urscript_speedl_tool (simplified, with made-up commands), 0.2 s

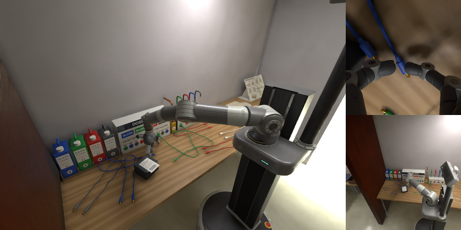R -175 818 894, 1 99 -11, 15 11 98, 14, tips 0 -25 159, 30 124 157, 0 12 160, -30 125 156. Base. Camera 841, -1 48 88, 100 1 0

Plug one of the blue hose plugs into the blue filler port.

speedl(in_tool([0.001, -0.002, -0.001, 0.00, -0.02, 0.00]), a=5)
rq_move(254)
set_thumb([0.000, 0.005, -0.001])
set_index([0.000, 0.000, 0.000])
set_middle([0.000, -0.014, 0.000])
set_ring([0.000, 0.000, 0.000])
set_base([0.001, 0.000, 0.00])
